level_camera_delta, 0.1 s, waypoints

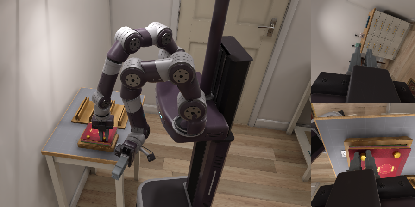R -191 949 958, 0 100 0, -100 0 -2, 15. L -95 809 635, -34 7 -94, -10 99 11, 14. Base. Camera 1018, 3 61 79, 100 -5 0

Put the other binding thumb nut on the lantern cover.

R500504501500515500486 L500500500500500500500 B500500500
